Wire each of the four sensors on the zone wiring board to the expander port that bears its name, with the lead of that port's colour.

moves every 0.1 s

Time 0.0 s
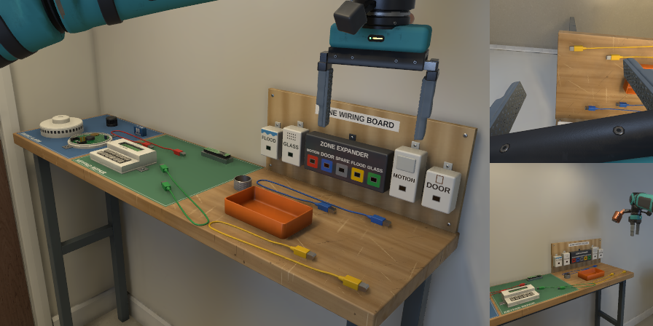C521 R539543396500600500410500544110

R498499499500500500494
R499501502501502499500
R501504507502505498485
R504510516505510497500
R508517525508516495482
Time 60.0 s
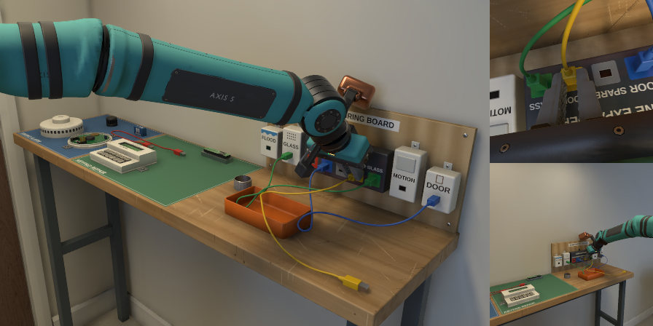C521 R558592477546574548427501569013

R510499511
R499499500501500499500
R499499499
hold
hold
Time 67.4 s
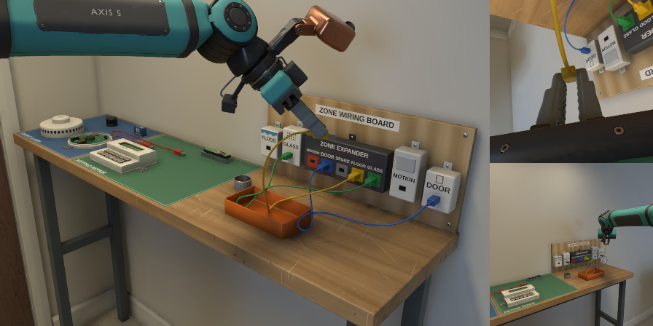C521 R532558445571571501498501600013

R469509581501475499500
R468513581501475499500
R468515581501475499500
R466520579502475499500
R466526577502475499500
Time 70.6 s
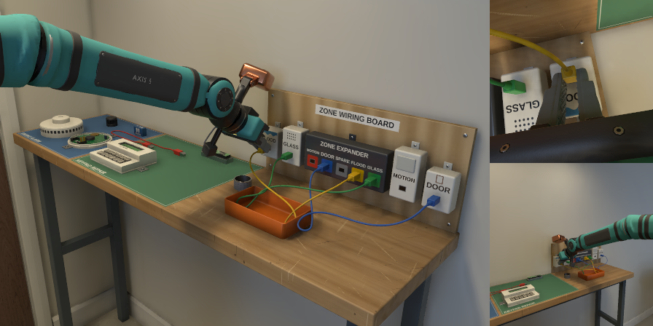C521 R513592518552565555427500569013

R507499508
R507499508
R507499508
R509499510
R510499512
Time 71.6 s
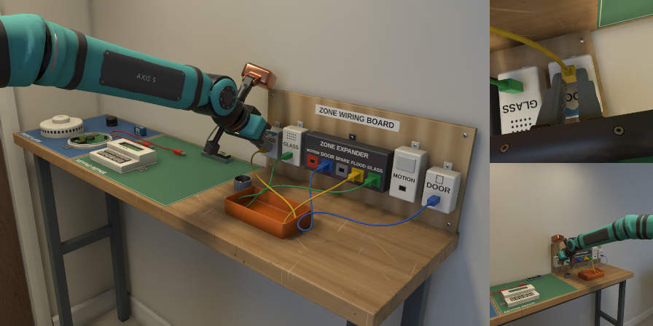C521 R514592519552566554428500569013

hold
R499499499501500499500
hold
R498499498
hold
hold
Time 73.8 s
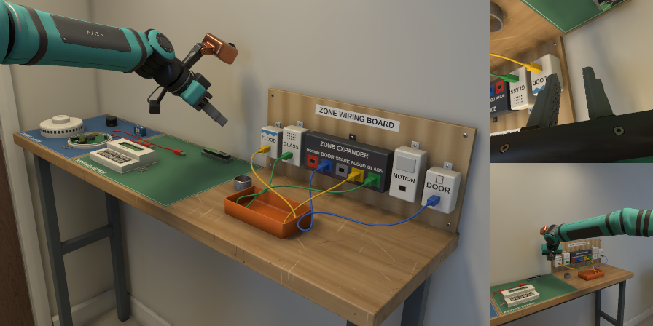C521 R485578529565572526464499593026

R438500551499529503500
R438501552499529503500
R437502552499529502500
R437503552499529501500
R437503552499529499500
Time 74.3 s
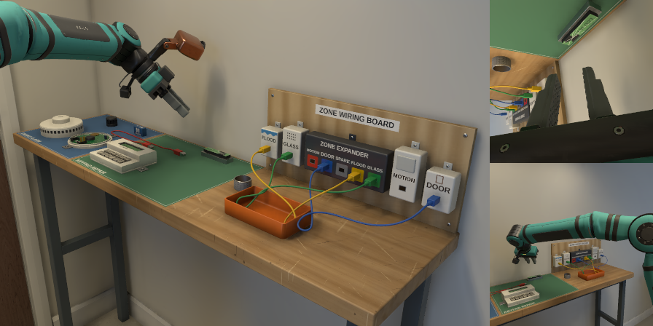C521 R462578549568574499502500600026

R437503552499529498500
R437503552499529498500
R437504552499529498500
R439512550499529498500
R442523548499528497500
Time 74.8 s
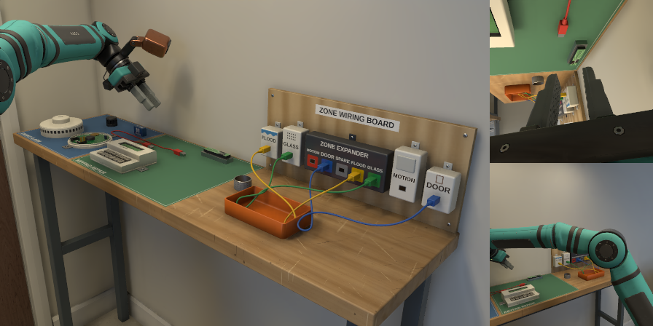C521 R438580570565571473539500592026

R451536541498525497500
R461545533498521498500
R473544523498516498500
R482536515499511499500
R490523508499507500500
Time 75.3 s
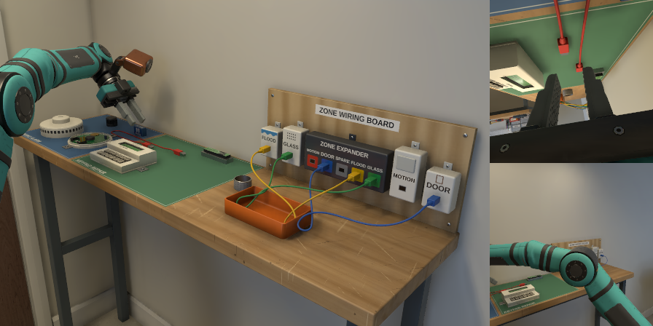C521 R425596581559568456560500580026

hold
R498504501
hold
R500500499500500500500
hold
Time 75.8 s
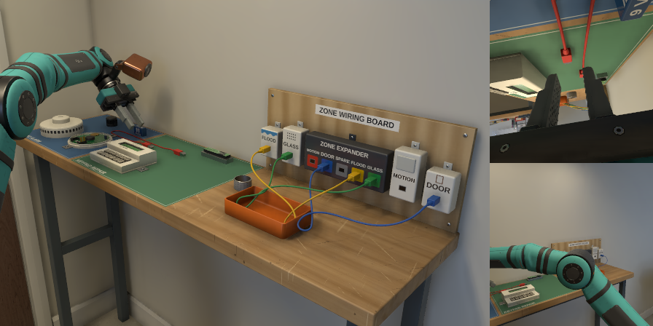C521 R424598582557568455562500579026

hold
R503501496
R506504493
R512509486500500499500
R518514481
R520519478
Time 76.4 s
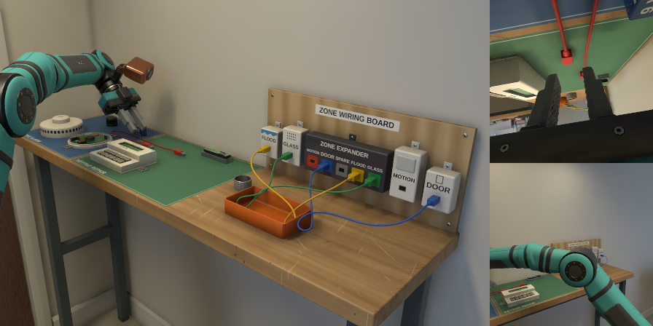C521 R427600579558568455562500579026

R520521479500499499500
R515520483
R511517489
R506511494500500500500
hold
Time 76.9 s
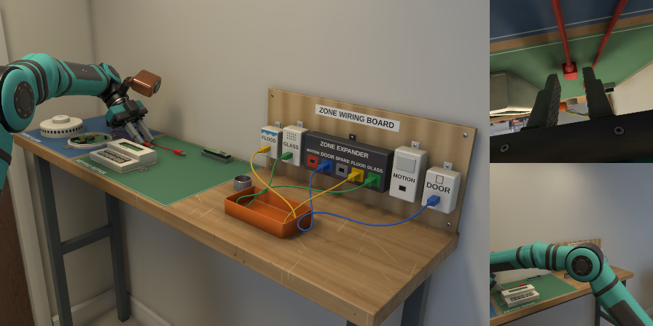C521 R433608573559567455561499579026

R502502498
R501500498500500500474
hold
hold
hold
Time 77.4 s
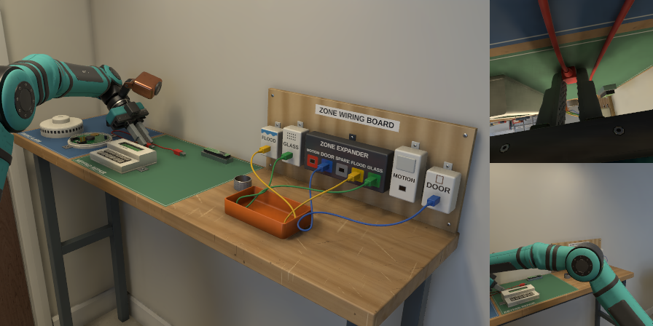C521 R433609573559567455561500579013

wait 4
R501498498
R502498498
hold
hold
hold
R502491498500499500500
R503481496500498500500
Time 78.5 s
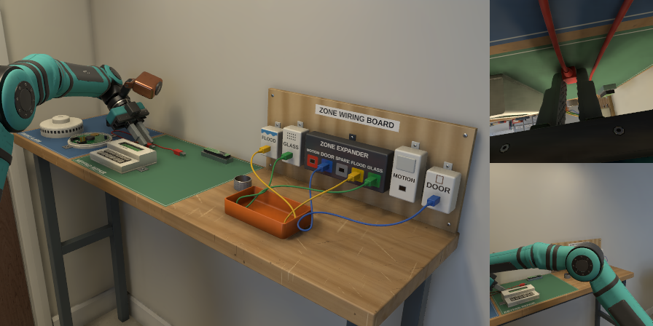C521 R433609573559567455561500579013

R507463493501495501500
R510448489501492501500
R514434485501489502500
R516424483501487502500
R517419482501486502500
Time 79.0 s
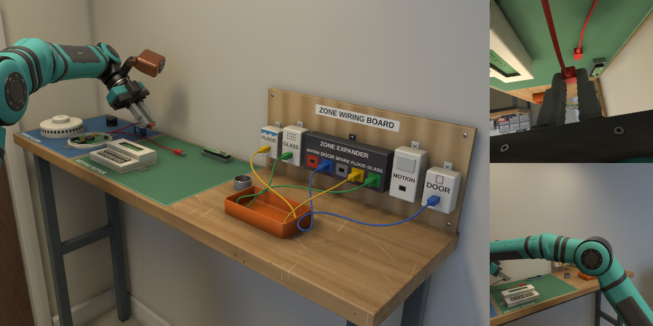C521 R437590569562569461553500585013

R518417481501486502500
R518417480501486502500
R518416480501486502500
R518416480501485502500
R518416480501485502500
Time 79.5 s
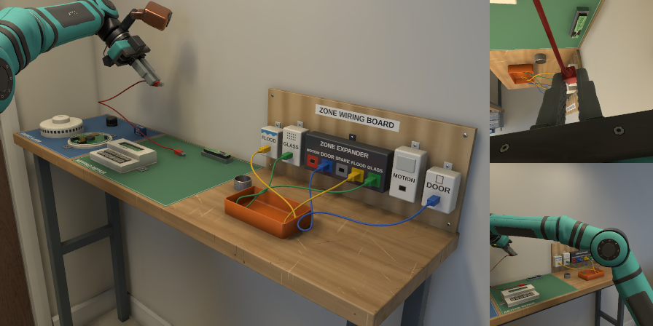C521 R443559563566571474536501593013

R519417478501485502500
R521419476501485502500
R525423470501484501500
R530429463501483501500
R536439453501482501500
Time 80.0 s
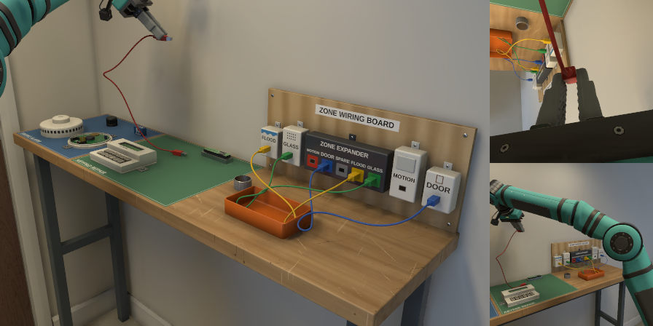C521 R452529553567573489516501599013

R540452445501481501500
R545468438501481501500
R547482434501482500500
R548496432501483500500
R547506431501484499500
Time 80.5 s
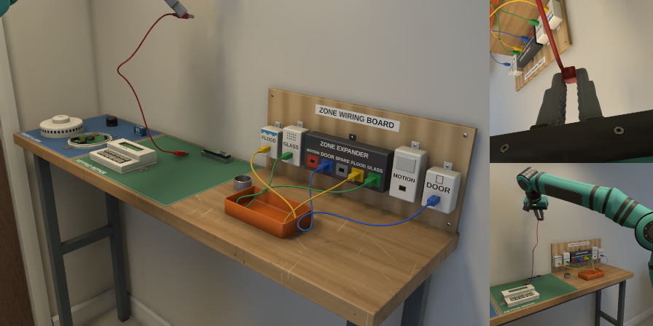C521 R468517531567574506491500600013

R547513431501485499500
R546517431501485499500
R546521432501486499500
R546526435500485499500
R547532439500485499500
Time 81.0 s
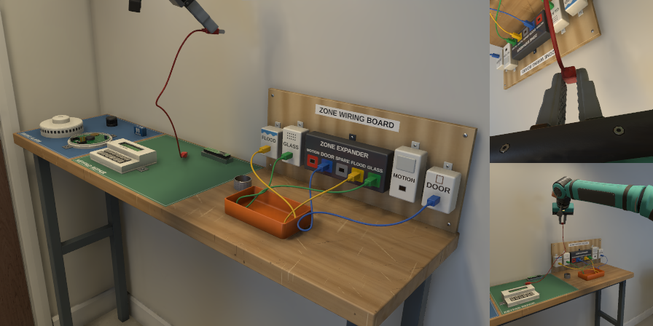C521 R486524505565573520472500596013

R547539444500484499500
R546547451501484498500
R545555458501483498500
R542562467502483497500
R540567475502484497500
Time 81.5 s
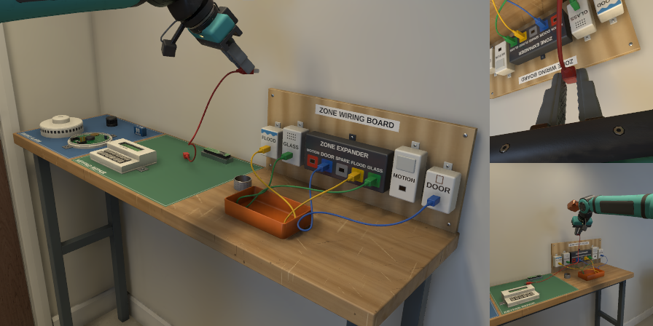C521 R504542487561572534451500587013

R537572484502485497500
R534575490502485498500
R532577496502485498500
R531576499502486498500
R532569505501488498500
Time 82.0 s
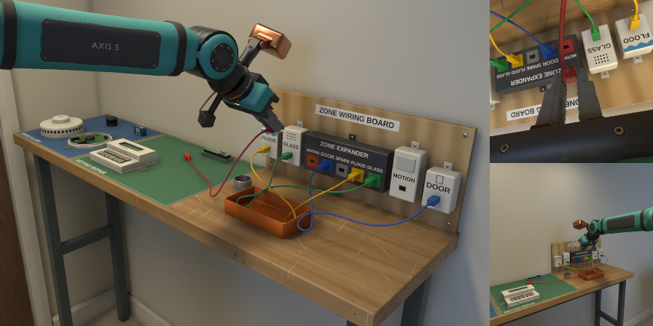C521 R517571483554569548434499575013

R534559510501491498500
R534546518501494498500
R533534522
R528522523500498499500
R522514520
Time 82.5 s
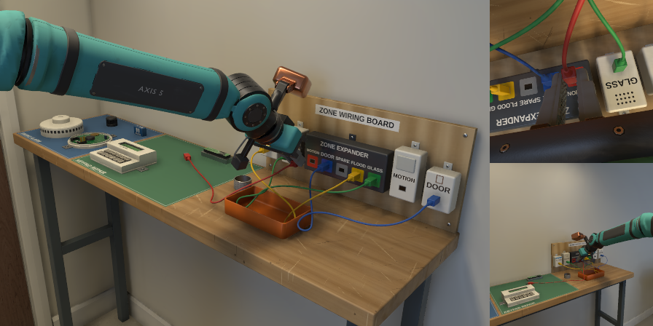C521 R531589489551567553428500569013

R514508513
hold
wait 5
R498498500
hold
hold
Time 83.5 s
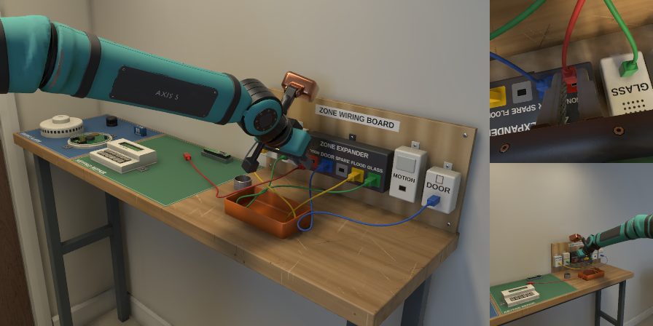C521 R534592493551567553428500569013

R498499500
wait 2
R499498501
R500498503
R501498504501500501500
R502498505
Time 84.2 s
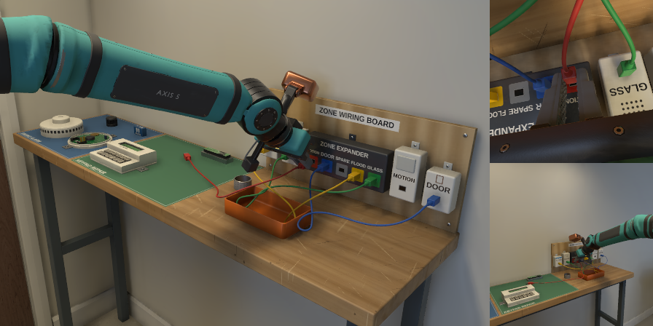C521 R535592494551567554428500569013

R503498505
R504498506
R504498506
R504499506
R505499507
